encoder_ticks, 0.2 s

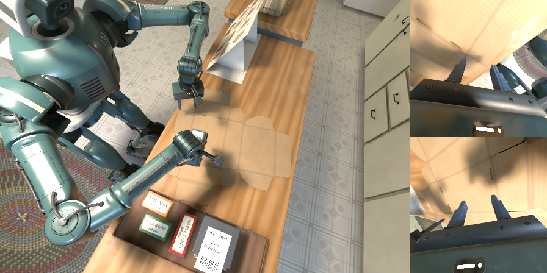R joints 85 39 -85 100 92 -68 58, 493 -72 81, 13 39 -91, 6 -92 -39, 55. L joints 85 37 -86 118 88 -93 22, 375 106 65, -1 0 -100, -86 -51 1, 55. Torso joints 303. Base. Camera 543 -373 762, -7 46 -88, 95 31 9
3020,2488,1075,3185,3089,1273,2713,55,3018,2468,1073,3390,3046,991,2296,55,303,0,0,2048

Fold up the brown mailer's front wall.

2979,2453,1088,3139,3075,1339,2684,35,3001,2415,1061,3419,3029,999,2246,35,303,0,0,2048
